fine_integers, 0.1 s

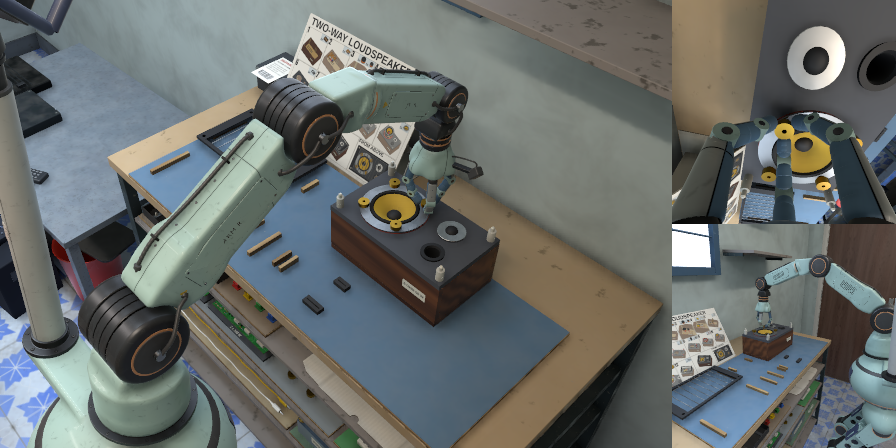R 626 1 156, 0 0 -100, -96 27 0, 20, tips 0 -17 146, 16 9 147, -16 9 147. Base. Camera -233 -644 1115, 49 52 -70, 73 -68 0
62649,91,15597,-19032,24976,43,2042,0,-1731,14626,1604,926,14715,-1626,944,14670,0,0,0

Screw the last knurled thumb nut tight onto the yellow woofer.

62663,92,15644,-19536,24589,54,488,0,-1399,14668,1345,785,14569,-1522,872,14654,3,2,0
